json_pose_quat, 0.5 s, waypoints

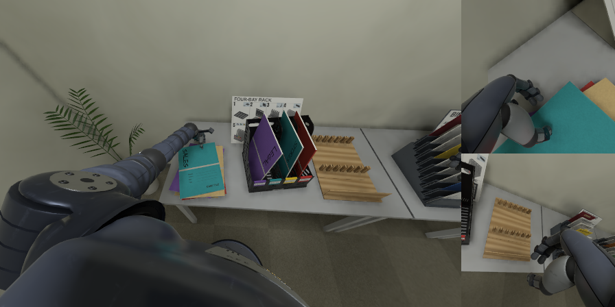R 514 -382 1247, -9 0 -100, 99 -5 -9, 22, tips 15 28 124, 23 65 125, 6 65 125, -10 40 66, -22 39 60. L 600 465 797, -10 -10 -99, -88 -45 14, 44, tips 15 -17 124, 23 -76 125, 6 -76 125, -10 -40 66, -21 -39 60. Base. Head 26 54. Camera 117 31 1564, 52 25 -81, 43 -90 0
{"right": {"position": [0.514, -0.382, 1.247], "rotation": [0.029, -0.725, -0.687, 0.032], "gripper": 0.022, "thumb": [0.015, 0.028, 0.124], "index": [0.023, 0.065, 0.125], "middle": [0.006, 0.065, 0.125], "ring": [-0.010, 0.040, 0.066], "little": [-0.022, 0.039, 0.060]}, "left": {"position": [0.600, 0.465, 0.797], "rotation": [0.072, 0.852, -0.519, -0.017], "gripper": 0.044, "thumb": [0.015, -0.017, 0.124], "index": [0.023, -0.076, 0.125], "middle": [0.006, -0.076, 0.125], "ring": [-0.010, -0.040, 0.066], "little": [-0.021, -0.039, 0.060]}, "base": [0.000, 0.000, 0.000], "head": [0.449, 0.950]}

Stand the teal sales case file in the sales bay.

{"right": {"position": [0.513, -0.382, 1.247], "little": [-0.021, 0.039, 0.059]}, "left": {"position": [0.554, 0.445, 0.794], "rotation": [0.071, 0.852, -0.519, -0.017], "little": [-0.021, -0.039, 0.059]}, "head": [0.451, 0.951]}
